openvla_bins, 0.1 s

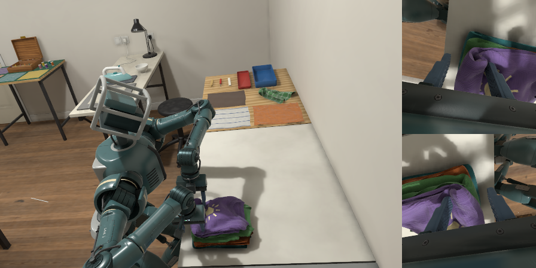R -29 336 1119, 15 68 72, -99 9 12, 60. L -23 272 1225, 12 90 42, 99 -8 -11, 60. Base. Camera 950, -14 -85 -51

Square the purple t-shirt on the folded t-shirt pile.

125 127 128 129 124 133 139 125 128 128 127 126 133 139 128 128 128
